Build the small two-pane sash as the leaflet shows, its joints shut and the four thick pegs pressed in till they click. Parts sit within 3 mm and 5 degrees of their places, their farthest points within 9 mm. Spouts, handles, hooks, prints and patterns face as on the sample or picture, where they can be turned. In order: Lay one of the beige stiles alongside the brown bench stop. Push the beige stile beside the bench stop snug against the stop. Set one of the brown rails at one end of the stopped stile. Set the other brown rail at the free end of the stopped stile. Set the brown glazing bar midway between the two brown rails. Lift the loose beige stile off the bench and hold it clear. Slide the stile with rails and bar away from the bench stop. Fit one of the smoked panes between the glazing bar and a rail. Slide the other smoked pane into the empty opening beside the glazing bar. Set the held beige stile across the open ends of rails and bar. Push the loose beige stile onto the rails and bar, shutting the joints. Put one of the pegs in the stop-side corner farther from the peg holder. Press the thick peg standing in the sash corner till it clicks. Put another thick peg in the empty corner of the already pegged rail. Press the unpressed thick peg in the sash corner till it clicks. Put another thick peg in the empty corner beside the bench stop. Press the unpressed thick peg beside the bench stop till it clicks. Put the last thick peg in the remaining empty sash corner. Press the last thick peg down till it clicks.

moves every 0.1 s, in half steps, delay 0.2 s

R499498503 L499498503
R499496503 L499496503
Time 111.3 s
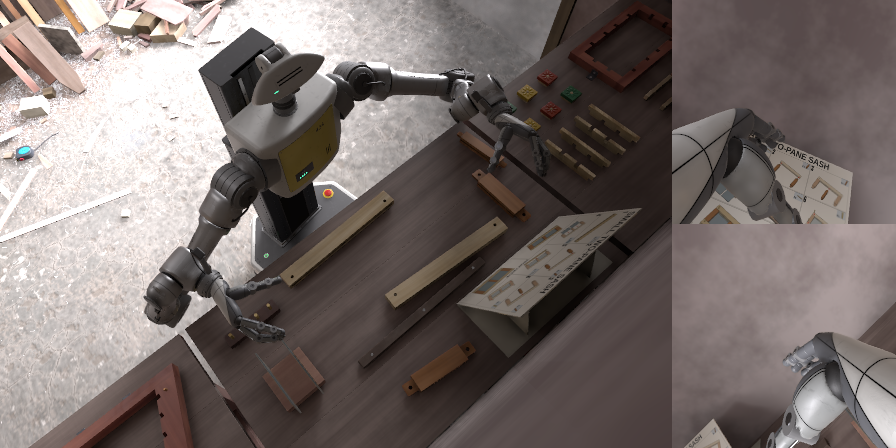C563 R443765335598519511511504401104t509490633i525612635m507613635r489613631e351832358 L585774424480536409413535533104t509510633i525388635m507387635r489387631e567829541

R499488503e500490500 L499488503e499492498
R499478503e500480500 L499478503e499480498
R499468503e500470500 L499468503e500470500
R499460503e502462499 L499460503e502462499
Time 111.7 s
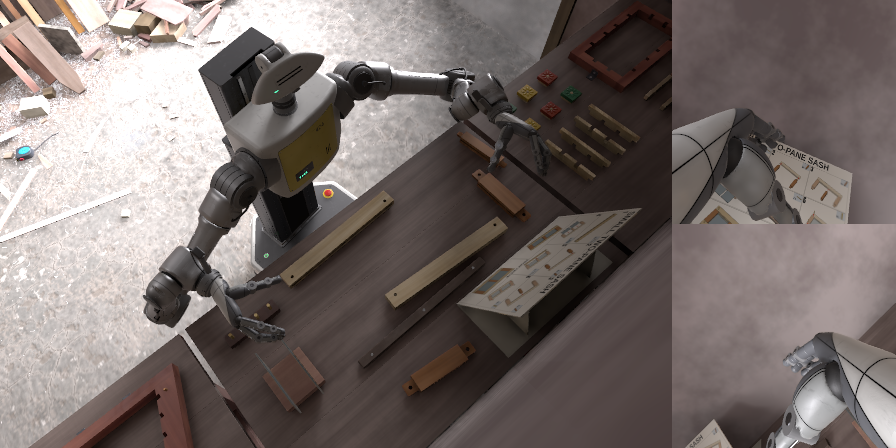C563 R443763335598519511511504401104t509490633i525612635m507613635r489613631e351831358 L585772424480536409413535533104t509510633i525388635m507387635r489387631e567828541

R499450503e501452497 L499450503e501454497
R499442503e499444494 L499444503e503448497
R499444503e500446496 L499446503e504450498
R499452503e501454497 L499452503e502454499
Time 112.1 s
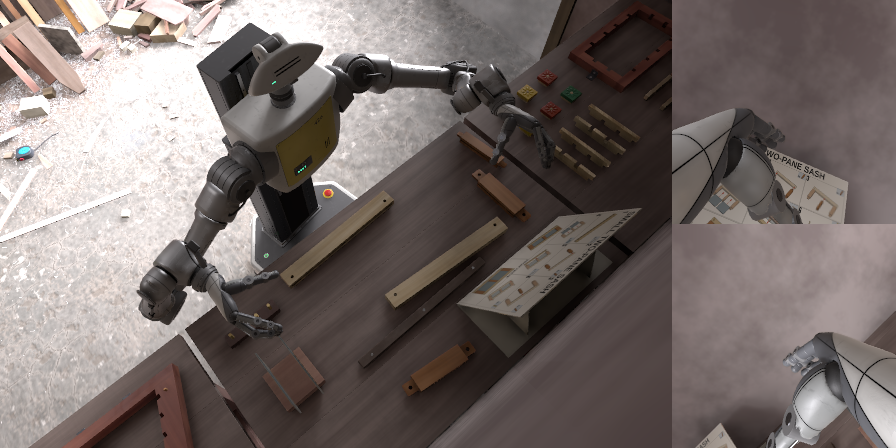C563 R443754335598519511511504401104t509490633i525612635m507613635r489613631e351823358 L585764424480536409413535533104t509510633i525388635m507387635r489387631e567820541

R499456503e502458499 L499456503e501458497
R499454503e502458499 L499454503e501458497
R499454503e500456500 L499452503e501456497
R499456503e501458502 L499456503e499458498
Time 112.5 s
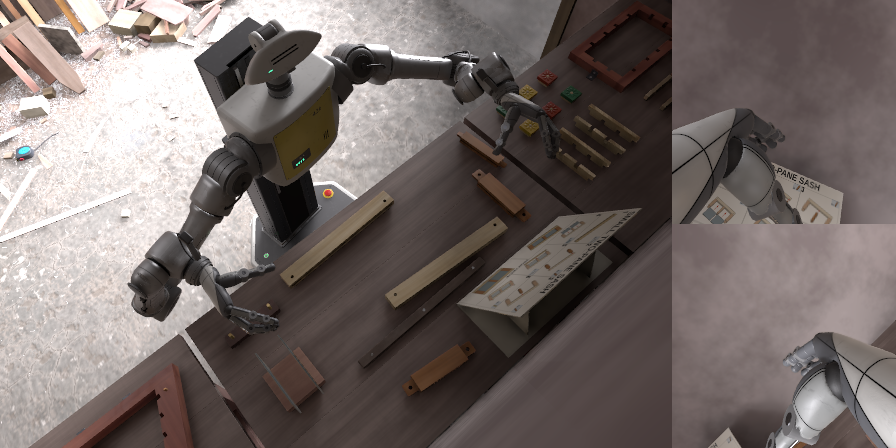C563 R443744335598519511511504401104t509490633i525612635m507613635r489613631e351812357 L585754424480536409413535533104t509510633i525388635m507387635r489387631e567810541

R499456503e501458502 L499456503e500456500
R499454503e500456500 L499454503e500456500
R499454503e500456500 L499456503e499456498
R499450503e501452497 L499452503e501454497
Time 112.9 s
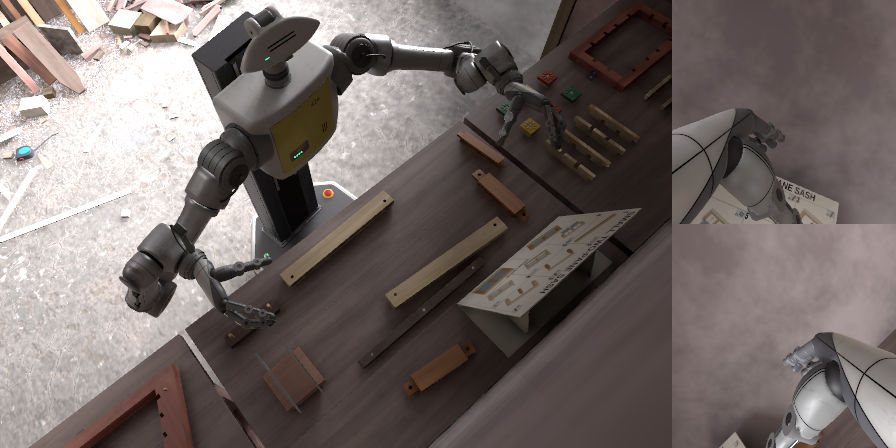C563 R443735335598519511511504401104t509490633i525612635m507613635r489613631e351803358 L585744424480536409413535533104t509510633i525388635m507387635r489387631e567801541

R499454503e502456499 L499454503e501456497
R499456503e500458500 L499454503e501458497
R499456503e500460500 L499456503e499458498
R499452503e502456499 L499454503e501456497
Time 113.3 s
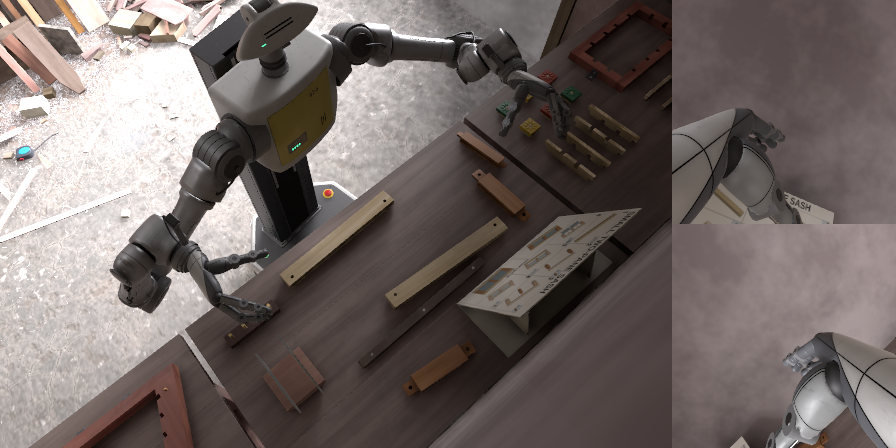C563 R443726335598519511511504401104t509490633i525612635m507613635r489613631e351794357 L585735424480536409413535533104t509510633i525388635m507387635r489387631e567791541

R497452503e502456499 L499454503e500456500
R497456503e500458500 L499456503e500456500
R499456503e500458500 L499456503e501458497
R499456503e500458500 L499456503e501458497
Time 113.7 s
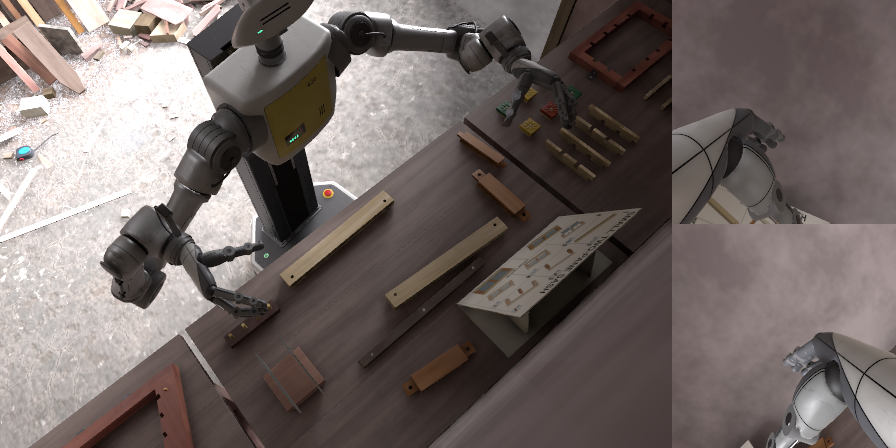C563 R443717335598519511511504401104t509490633i525612635m507613635r489613631e351785357 L585726424480536409413535533104t509510633i525388635m507387635r489387631e567782541

R499456503e500458500 L499456503e499458498
R499464503e502466504 L499464503e496464500
R499472503e502474505 L499474503e494472501
R499484503e502486504 L499484503
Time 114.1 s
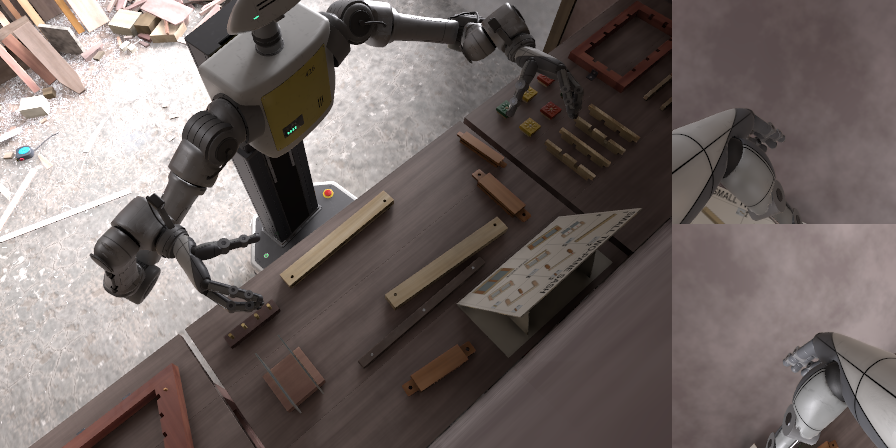C563 R443708334598519511511504401104t509490633i525612635m507613635r489613631e351776358 L585717424480536409413535533104t509510633i525388635m507387635r489387631e567773541

hold
hold
hold
hold
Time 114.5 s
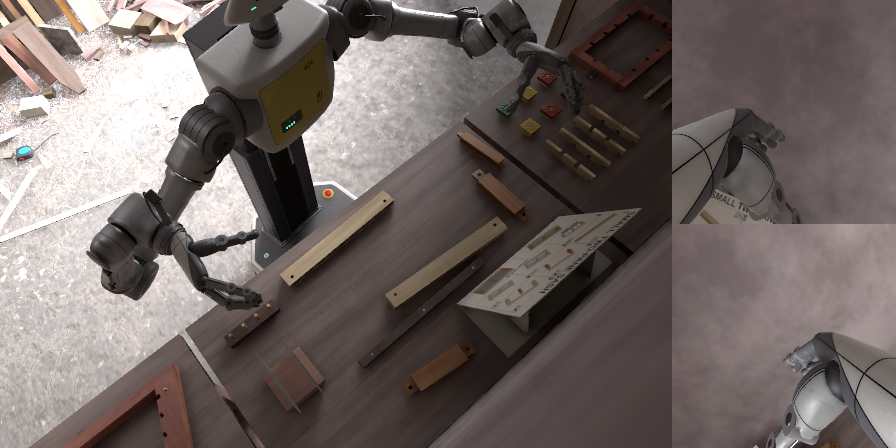C563 R443706335598519511511504401104t509490633i525612635m507613635r489613631e351773359 L585715424480536409413535533104t509510633i525388635m507387635r489387631e566769541

hold
L494508501502502499500t500498501i500503501m500503500r500503500
L489522496504504498500t500495501m500502500r500505500
L481544487508506499500t500499500i500501500m500501500r500501500
L475564478513508499500t500497500i500503500m500503500r500502500
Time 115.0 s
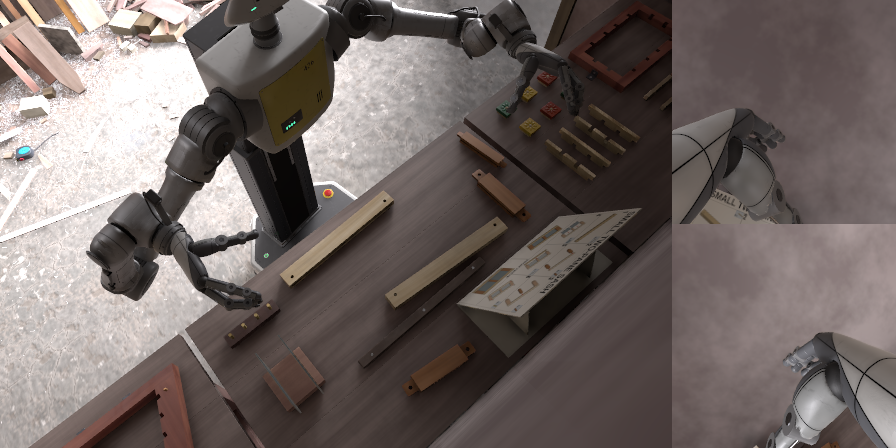C563 R443706334598519511511504401104t509490633i525612635m507613635r489613631e351773359 L584716424479537409413535534103t509509633i525389635m506389635r489389631e566769542

L469582475516510497500t501496500i500502500m500505500r500505500
L465592472518512496500t501495500i500501499m500505500r500505500
L463594471521512497500t501496500i500502498m500505500r500505500
L463592471521512497500t501496500i500502498m500505500r500505500
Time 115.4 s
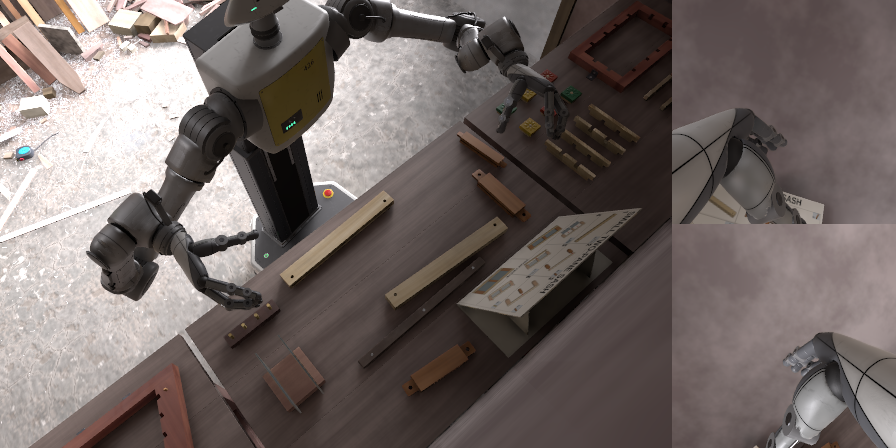C563 R443706334598519511511504401104t509490633i525612635m507613635r489613631e351772358 L579731419475546415416533543092t510504634i524397637m506393635r489393631e565773542

L465594470520512495500t501495500i500497498m500505500r500505500
L465596470520512495500t501495500i501489498m500505500r500505500
L463596471519512498500t501495500m500505500r500505500
L465594470519512498500t500494500i500506500m500501500r500503500
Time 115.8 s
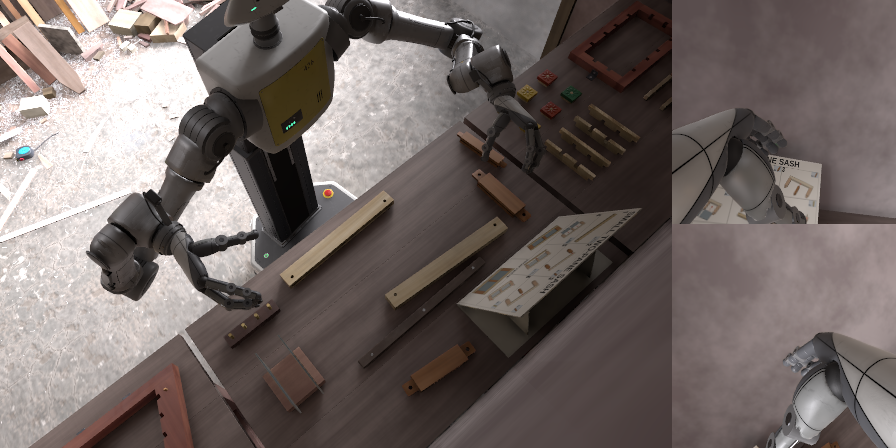C563 R443706334598519511511504401104t509490633i525612635m507613635r489613631e351772358 L571752412469558424421528554084t511498634i524396636m506399635r489399631e562778540

L465594470520512495500t500484500i499517502m500504500r500502500
L465594470520512495500t500499500i500503500m500503500r500502500
L465594470518512496500t500499500i500499500m500505500r500505500
L462594469519512498500t500501500i500500499m500505500r500505500e496516467
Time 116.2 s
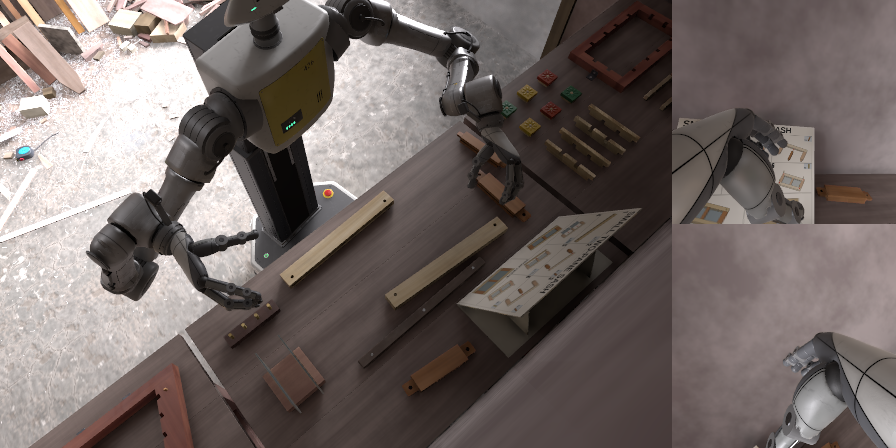C563 R443706334598519511511504401104t509490633i525612635m507613635r489613631e351772358 L563772406465568436426522564068t512487634i524402636m506403635r489403631e560783535

L462594469521512497500i500508500m500505500r500505500
L465594470520512495500i500510500m500505500r500504500
L465596470518512496500t500500499i500504500m500501500r500502500
L464594468518512496500t500490499i500503500m500503500r500501500
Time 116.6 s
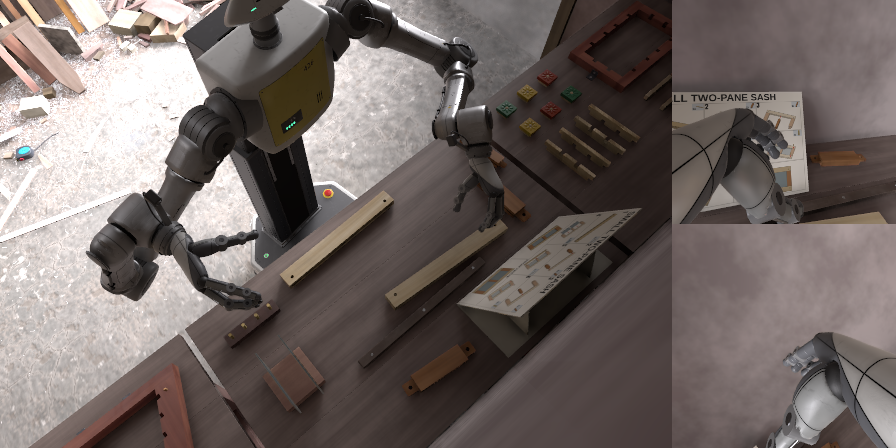C563 R443706334598519511511504401104t509490633i525612635m507613635r489613631e351772358 L556793399461577450433513573065t512488634i525404636m506409635r489409631e559787529

L464594468520512495500t500501500i500501500m500501500
L465592472518510496500t500501501i500504500
L472588477514508498500i500504500
L481578487510506498500t500501500
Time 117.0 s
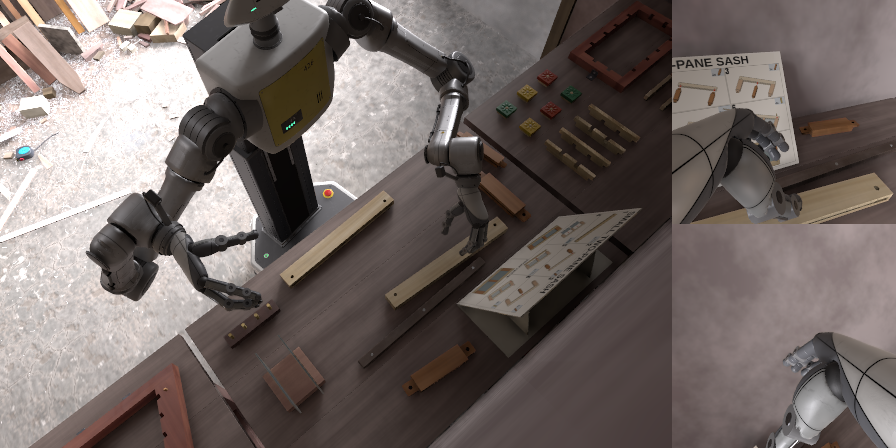C563 R443706334598519511511504401104t509490633i525612635m507613635r489613631e351772358 L548814393459584465440504580058t513484634i525408636m506412635r489411631e557791520

L491558495
L496538502
L499516503
hold
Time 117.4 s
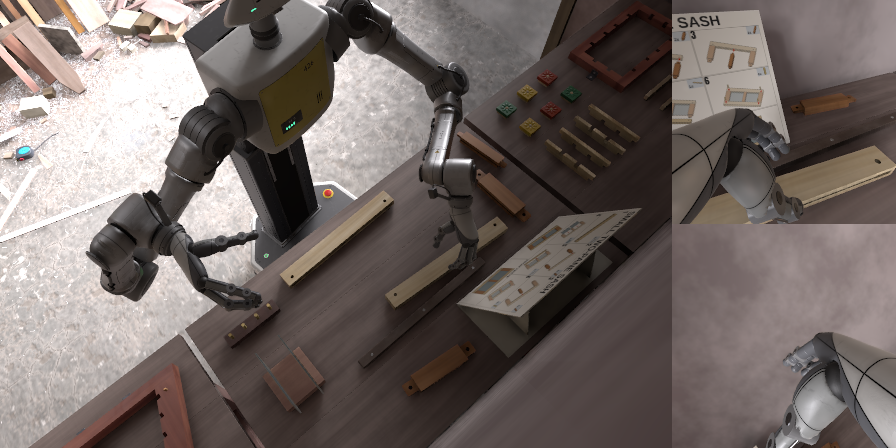C563 R443706334598519511511504401104t509490633i525612635m507613635r489613631e351772358 L545829390459587471443500582059t512487634i525411636m506412635r489411631e553796514

L501498502
hold
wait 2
L500496504e504494500
Le505492502
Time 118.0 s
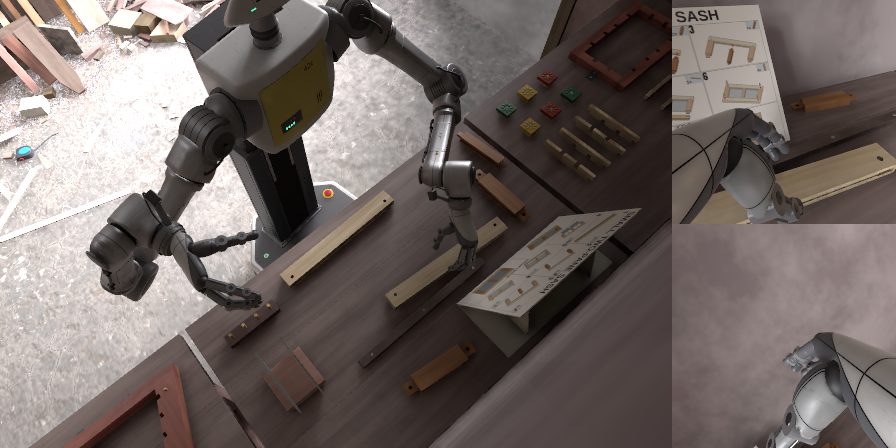C563 R443706334598519511511504401104t509490633i525612635m507613635r489613631e351772358 L545830390459587471443500582059t512487634i525411636m506412635r489411631e552797514

L500496504
hold
hold
hold
L501512502
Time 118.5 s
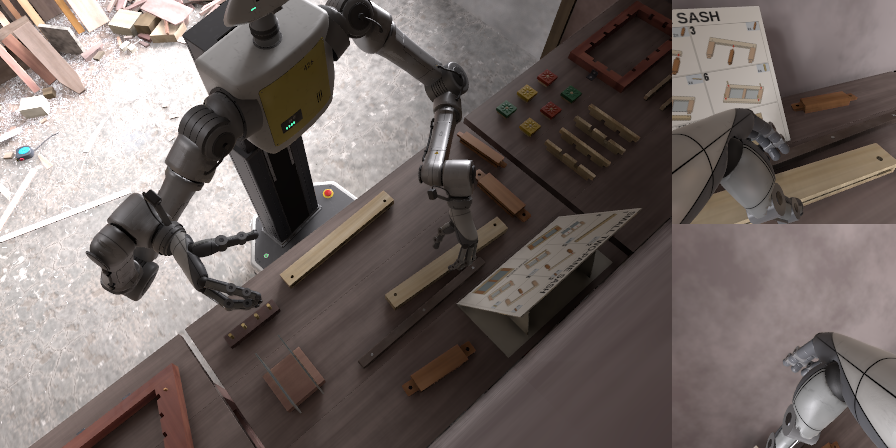C563 R443706334598519511511504401104t509490633i525612635m507613635r489613631e351772359 L545830390459587471443500582059t512487634i525411636m506412635r489411631e552796515

L501526502
L501538502
L499542503
L499540503
L499530503
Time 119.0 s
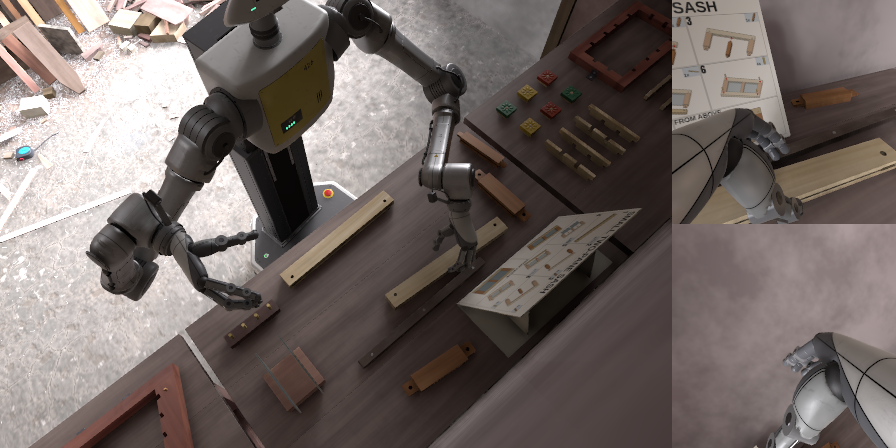C563 R443706334598519511511504401104t509490633i525612635m507613635r489613631e351772359 L545834390459587471443500582059t512487634i525411636m506412635r489411631e551797515

L501516502
hold
hold
Lt500498500i500501500m500502500r499502500
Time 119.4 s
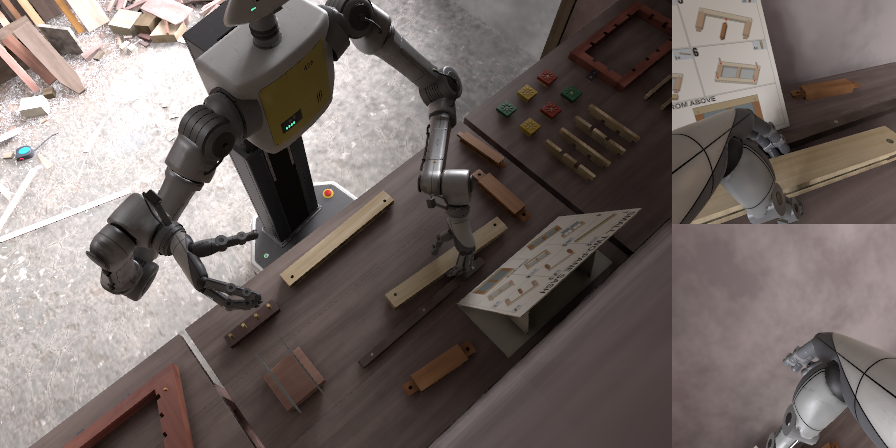C563 R443705334598519511511504401104t509490633i525612635m507613635r489613631e351772359 L545841390459587471443500582059t512487634i525411636m506412635r489412631e548800515

Lt501495500i500505500m500505500r499505500
L499500503
Lt501496500i500505500m500505500r499505500
Lt501496500i500506500m501500500r500505500
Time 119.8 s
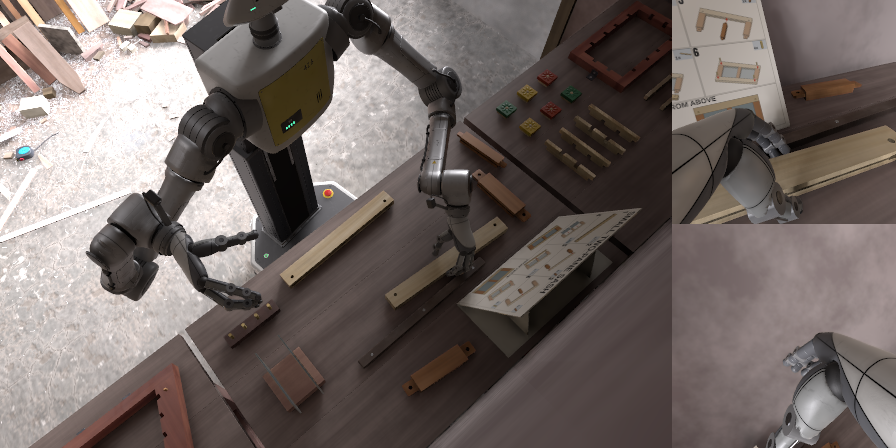C563 R443706334598519511511504401104t509490633i525612635m507613635r489613631e351772359 L545841390459587471443501582053t513484634i525414636m506415635r489414631e548800515

Lt501496500m500499500r500505500
Lt501496500i500502500r500505500
Lt500495499i500504499m500502499r499500500
Lt501482497i499511498m500507499r500502500
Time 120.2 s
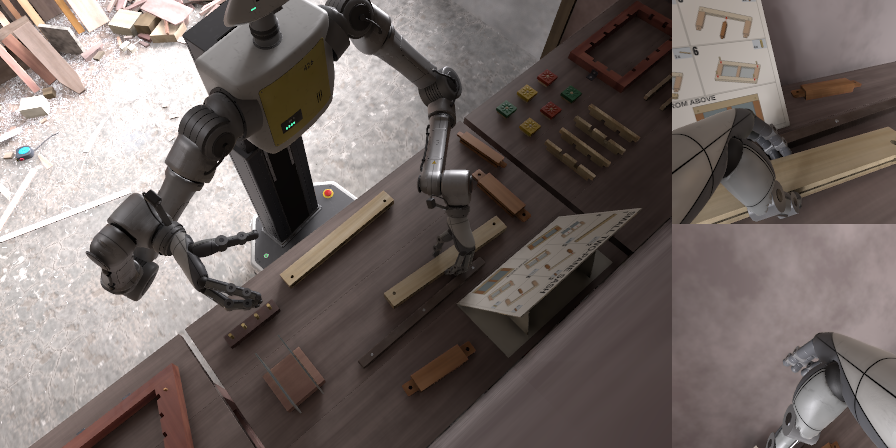C563 R443706334598519511511504401104t509490633i525612635m507613635r489613631e351772359 L545841390459587471443500582047t513480634i525419636m506416635r489420631e548800515

Lt503470492i499517496m500510498r500504499
L501498502t503467490i499519495m500509498
L503498501t503466490i499521495m500509498r500505499
L502498499t503466490i498521495
L503498497t503467490
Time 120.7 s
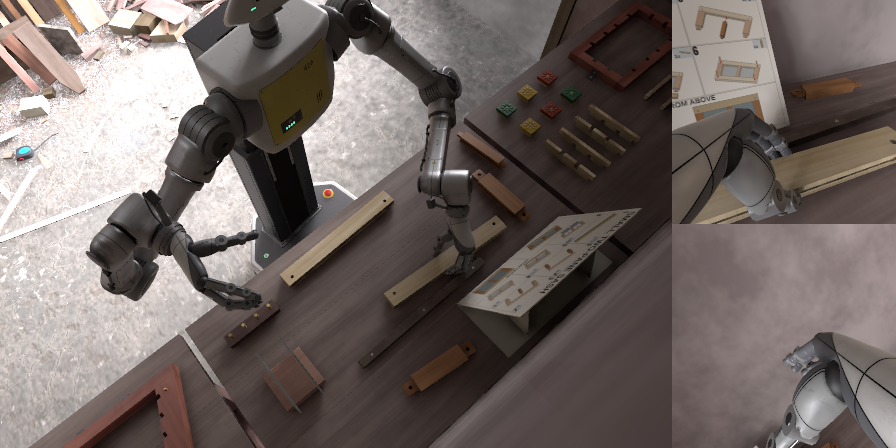C563 R443706334598519511511504401104t509490633i525612635m507613635r489613631e351772359 L545841390459587471443500582041t514478634i525421635m507420635r489420631e548800515

Lt503466490
Lt503466489r500505499
Lt503465489
Lt503465489
Lt503466489
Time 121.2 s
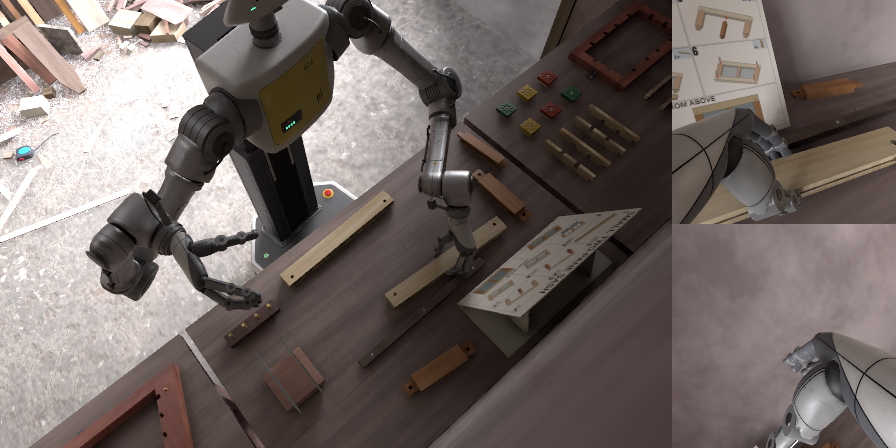C563 R443706334598519511511504401104t509490633i525612635m507613635r489613631e351772359 L545841390459587471443500582041t514478634i525421635m507421635r489421631e548800514

L501496502500500500500t503466489
L501484502t503466489
L501468502t503466489
L498446501t503466490
L493432499t503466490
L479438488500498500500t503466490
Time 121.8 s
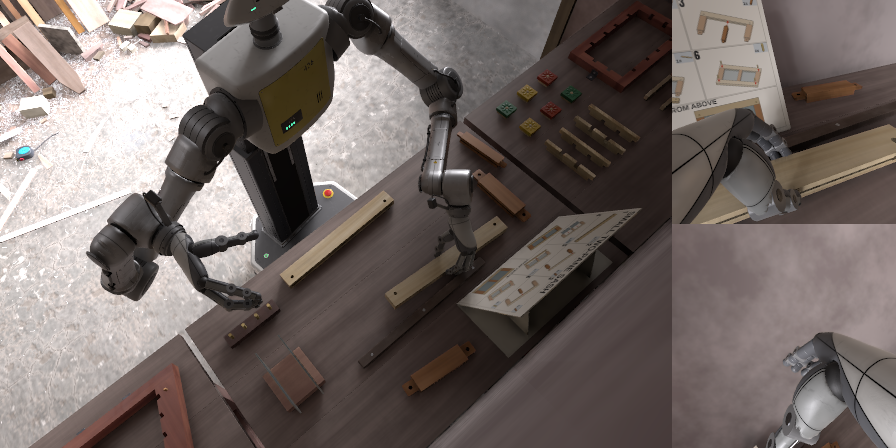C563 R443706334598519511511504401104t509490633i525612635m507613635r489613631e351772359 L546839389459587471442500582041t514478634i525421636m507420635r489420631e549799514

L462458473500496500500t503466489
L440482455500494500500t503466489e477518444
L424496442500494500500t502466489
L419506438500494500500t502466490
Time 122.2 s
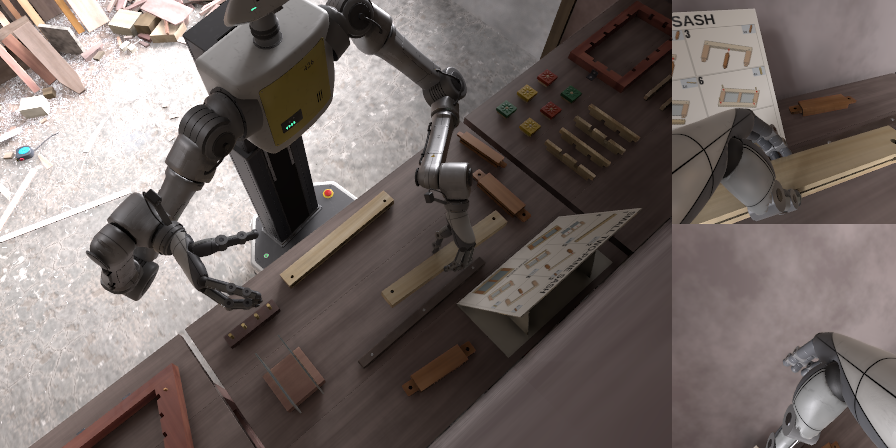C563 R443705334598519511511504401104t509490633i525612635m507613635r489613631e351772359 L542828386460587470441500581041t514478634i525421636m507420635r489420631e550798510

L423508441500494500500t502466490
L438518455500494500500t502466489
L459528472t502466489
L480540489t502466489
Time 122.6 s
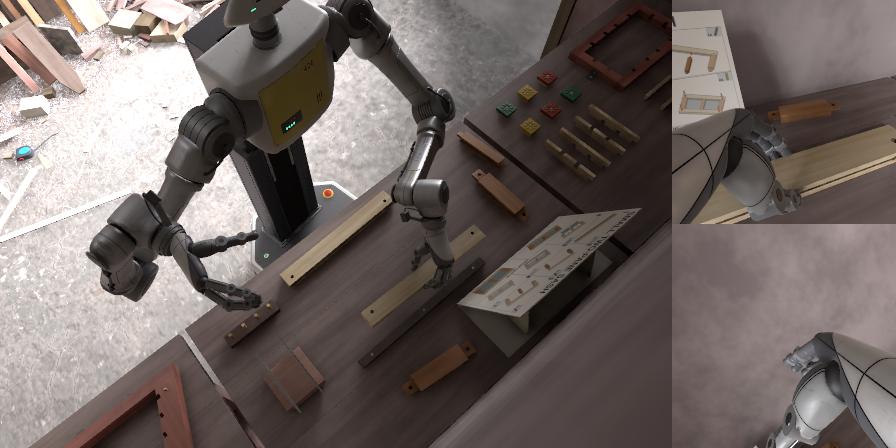C563 R443706334598519511511504401104t509490633i525612635m507613635r489613631e351772358 L526829373461587469438500578041t514478634i525421636m507420635r489420631e541803496

L492544497t502466490
L499540503t502466490
L499530503t502466489e490506502
L499516503t502466489e496502500
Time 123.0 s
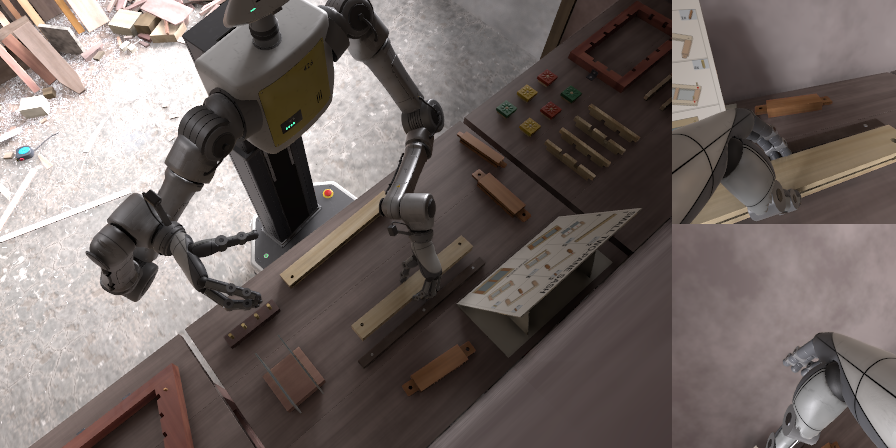C563 R443706334598519511511504401104t509490633i525612635m507613635r489613631e351772358 L520837369461587469436500577041t514478634i525421636m507420635r489420631e534807492

Lt502466489e499500498
L502498504499498498500t502466489
L502496504t502466489m499509497
Lt502466490
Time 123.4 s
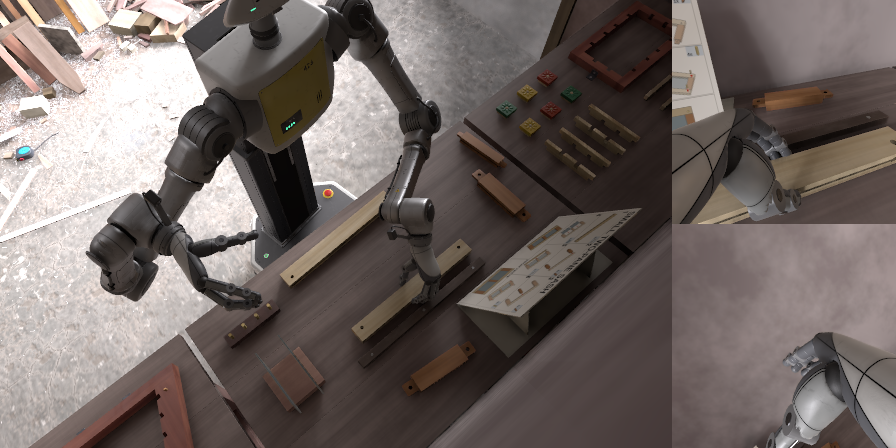C563 R443706334598519511511504401104t509490633i525612635m507613635r489613631e351772358 L520841369461587468436500577041t514478634i525421636m507420635r489420631e533808493

L499498503t501474493i499515496m500507498r500504499
Lt500491498i500505499m500502499r500501500
Lt500501500i500499500m501500500r500499500
Lm500499500
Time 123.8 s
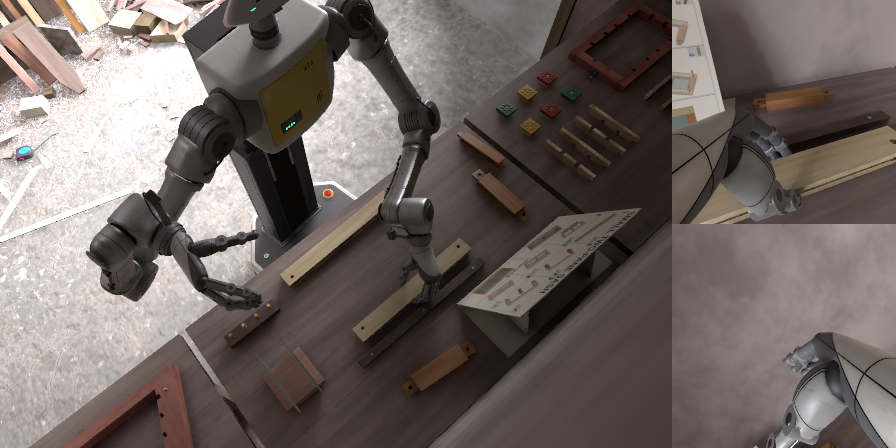C563 R443706334598519511511504401104t509490633i525612635m507613635r489613631e351772358 L520841369462587468436500577041t514478634i525421635m506420635r489420631e532809493

Li500499500m500499500r500499500
Lt500499500i500499500m500499500r500499500
Lt500502500i500497500m500497500r500497500
Lt499507499i500494500m500494500r500493500
Lt499506500i500495500r500494500
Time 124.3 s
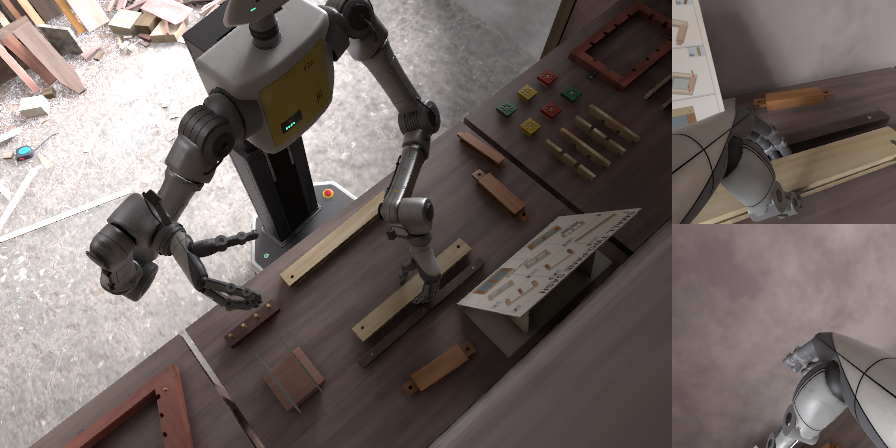C563 R443706334598519511511504401104t509490633i525612635m507613635r489613631e351772358 L520841369462587468436500577046t513481634i525419636m507418635r489419631e532809493

Lt500503500i500498500r500497500
L501498502498500501500t500499500m500500501
L501498502494500496500m500501500
L500496504487500491500r500498500
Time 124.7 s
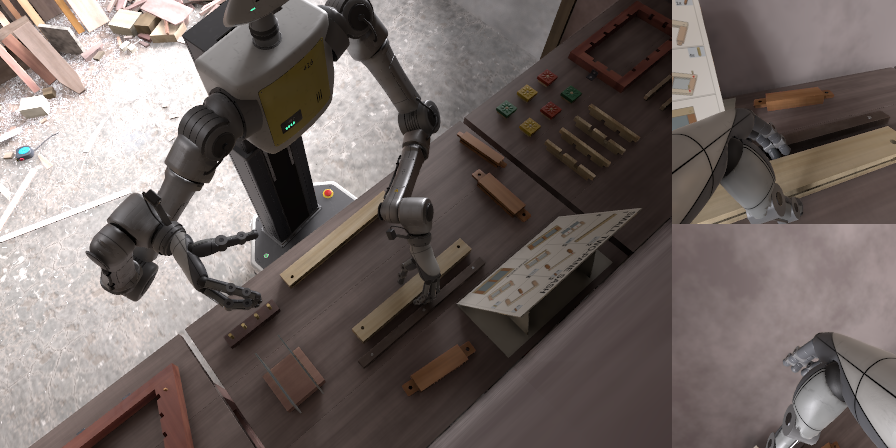C563 R443706334598519511511504401104t509490633i525612635m507613635r489613631e351772358 L520841369462587468436500577057t513486634i525414636m507413635r489414631e532809493

L496494506480500485500r500499500
L494492507476500480500
L493494508475500478500r500501500e463526530
L494496507476500480500
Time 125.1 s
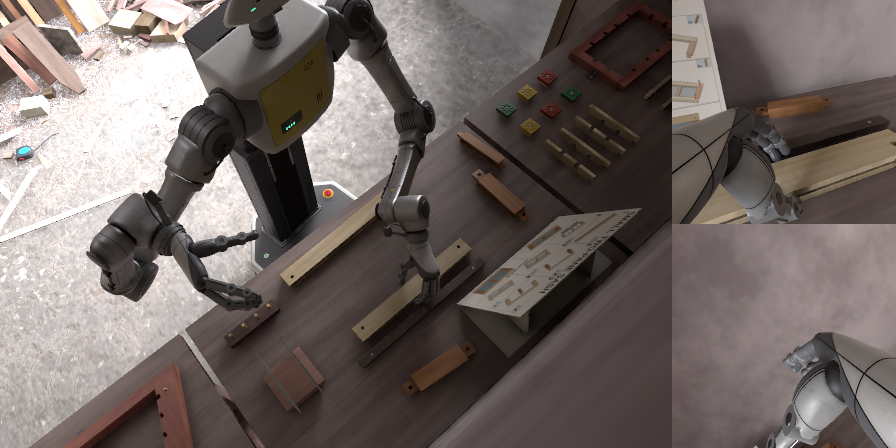C563 R443706334598519511511504401104t509490633i525612635m507613635r489613631e351772358 L521840369469586459436513576055t513485634i525414636m507414635r489413631e529811496

L499496503480500485500
L505498496487500491500
L510498489
L517498484497500499500
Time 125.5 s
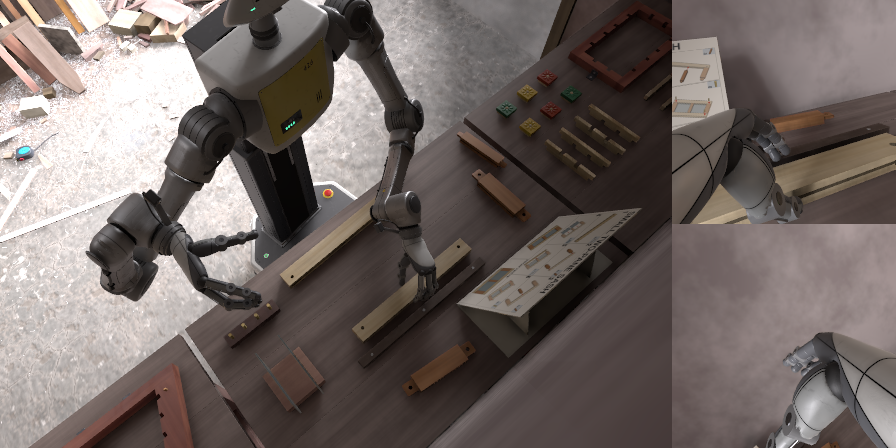C563 R443705334598519511511504401104t509490633i525612635m507613635r489613631e351772358 L520839369480582447439532573055t513485634i525414636m507414635r489413631e522816502

L518498481
L517498484t500498501
L512498488
L510498489
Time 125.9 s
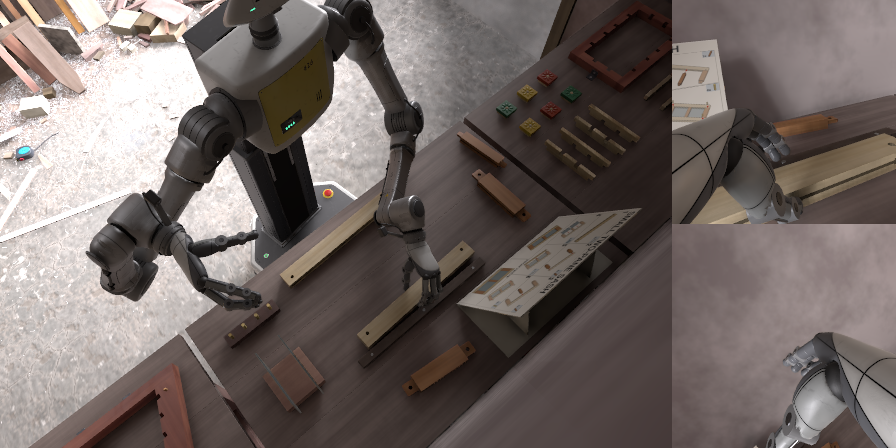C563 R443706334598519511511504401104t509490633i525612635m507613635r489613631e351772358 L524840365481582445440534572055t513486634i525414636m507414635r489413631e521816499

Lt500497500
hold
hold
L496498506t501495499
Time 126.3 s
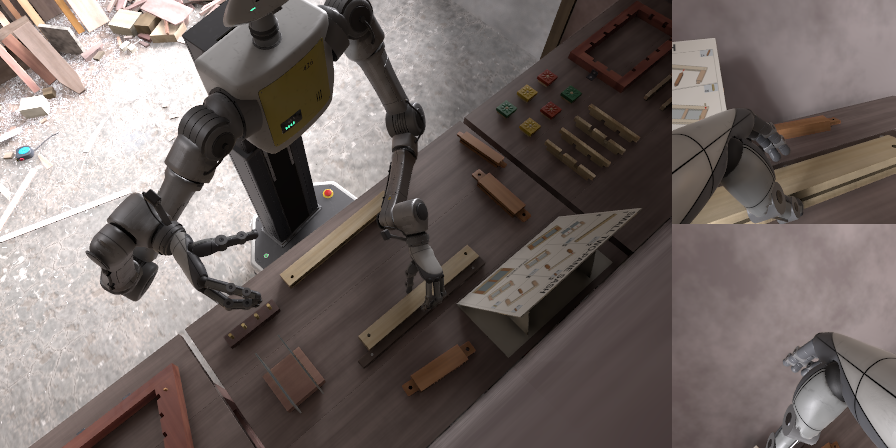C563 R443705334598519511511504401104t509490633i525612635m507613635r489613631e351772358 L525839363481582445440534572056t512487635i525414636m507414635r489413631e522815497

L493492510
L495474509
L498452505
L503440507499502498500t500501500e538480496
L509438516499506494500t499503500i500499500m500499500r500499500
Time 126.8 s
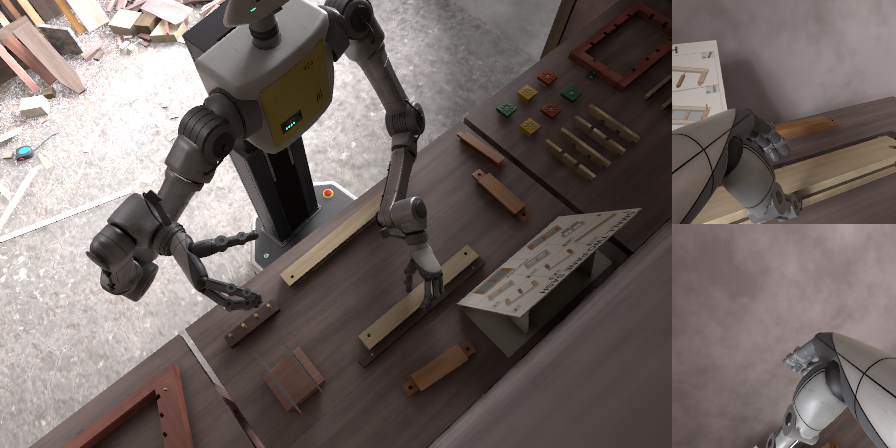C563 R443706334598519511511504401104t509490633i525612635m507613635r489613631e351772358 L524837364481581445440534572052t513483634i525414636m507414635r489414631e522815498

L522450530502510486500t499505500i500497500m500497500r500497500
L532468542504516479500t500503500i500499500m500499500r500499500
L544484553503520472500t499503500i500497500m500497500r500497500
L547494560502522471500
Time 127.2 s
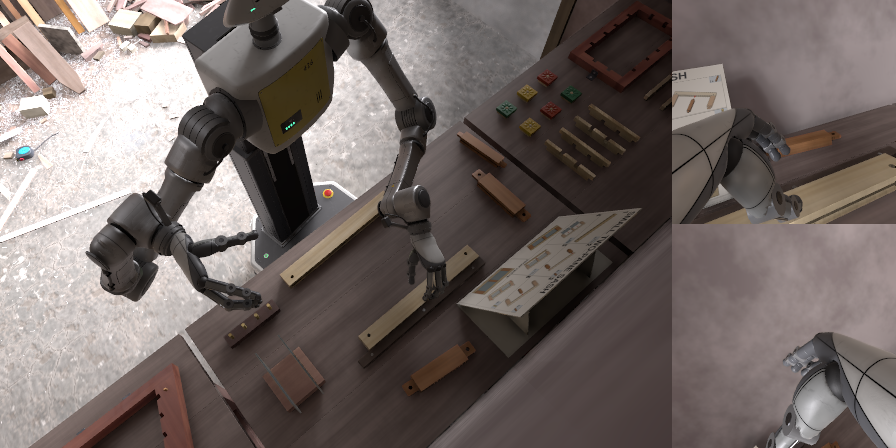C563 R443706334598519511511504401104t509490633i525612635m507613635r489613631e351772358 L526826367483583446444537574055t513485634i525413636m507413635r489413631e531811499

L548498562502522471500
L547498560502524471500e568444557
L547498560504524470500
L549498561504522470500
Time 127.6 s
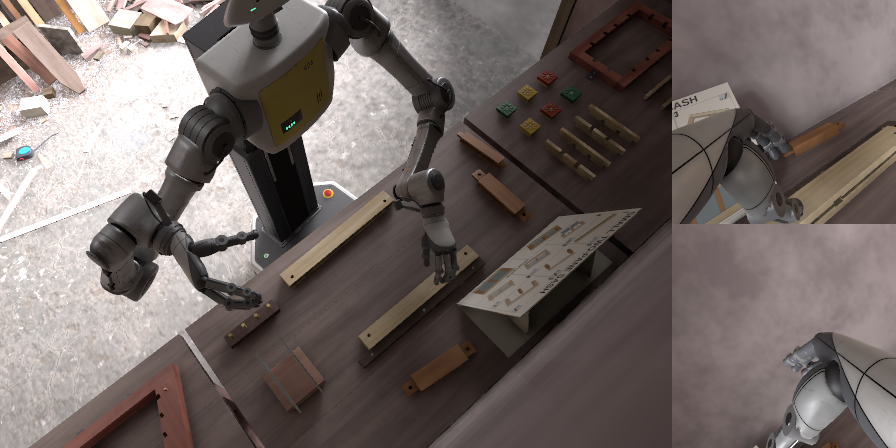C563 R443705334598519511511504401104t509490633i525612635m507613635r489613631e351772358 L536824378493586450464545582061t512487634i525410636m507410635r489410631e545803511

L549498561504522470500
L548498562503524468500
L548498562503524468500
L548498562502522471500
